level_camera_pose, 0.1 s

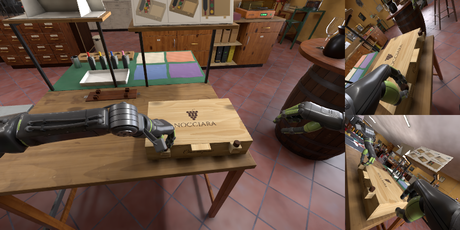R 369 368 355, -45 82 35, -64 -57 51, 14, tips 15 26 124, 15 67 126, 6 43 74, -10 40 66, -21 39 60. L -28 438 319, 2 100 0, -68 1 -73, 12, tips 15 -33 124, 23 -61 125, 6 -60 124, -10 -43 56, -22 -42 51. Base. Head -6 42. Camera 545, 0 67 74, 100 0 0
R592592339455582535436443551014t500500500i500500500m500500500r500500500l500500500 L493610330502600500432501427012t500500500i500500500m500500500r500500500l500500500 B500500500 E500500

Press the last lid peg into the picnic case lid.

R592592339455583535436444552015 L493612330501600499432500427000t504470487i498514495m500513494
